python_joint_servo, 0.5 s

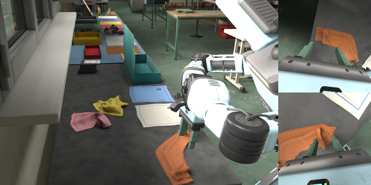R joints 103 41 -89 123 75 -87 116, 403 -145 40, 2 2 -100, -56 -83 -3, 45. L joints 123 37 -89 120 -92 93 -78, 440 137 160, 13 4 -99, 32 -95 0, 75. Torso joints 397. Base. Camera 553 1015 710, 6 -92 -40, -100 -7 2
right.servo_j([1.802, 0.722, -1.556, 2.153, 1.310, -1.526, 2.025])
right.gripper.move(0.045)
left.servo_j([2.151, 0.648, -1.560, 2.101, -1.601, 1.621, -1.362])
left.gripper.move(0.075)
torso.move(0.397)
base.move(0.000, 0.000, 0.000)

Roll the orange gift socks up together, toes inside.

right.servo_j([1.763, 0.720, -1.576, 2.134, 1.263, -1.494, 2.006])
